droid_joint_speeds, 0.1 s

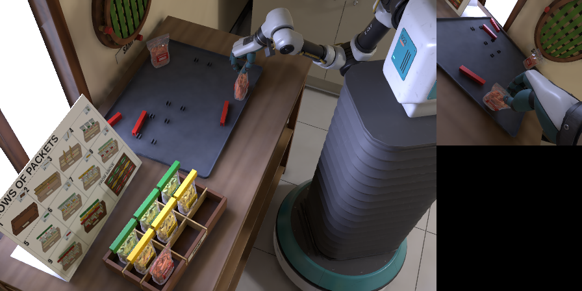R joints 2 15 126 2 -94 23, 411 -305 922, -3 1 -100, 95 -30 -3, 0, tips 17 44 123, 22 58 123, 5 54 120, -10 40 66, -22 39 59. Torso joints 380. Base. Camera 674 774 2044, -10 -57 -82, -99 16 0

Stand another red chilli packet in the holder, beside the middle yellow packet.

[0.00, 0.00, 0.00, 0.00, 0.00, 0.00, 1.00, -0.008, 0.017, -0.012, 0.000, 0.000, 0.000, 0.000, 0.000, 0.000, 0.000, 0.000, 0.000, 0.000, 0.000, 0.000, 0.000, 0.000, 0.000, 0.00]
